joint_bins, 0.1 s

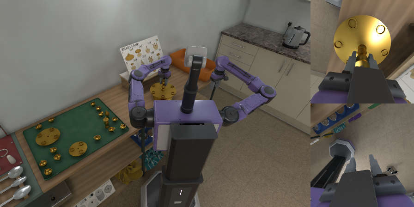R joints 118 68 79 109 -31 -125 61, 456 -308 1029, 0 0 -100, 42 -91 0, 42. L joints 103 9 73 56 -39 -103 -139, 616 53 946, 1 0 -100, 57 82 0, 35. Torso joints 697. Base. Camera -620 221 1832, 74 -6 -67, -5 -100 4

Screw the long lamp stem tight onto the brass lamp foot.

128 128 128 128 128 128 128 114 128 128 128 128 128 128 128 126 128 128 128 128
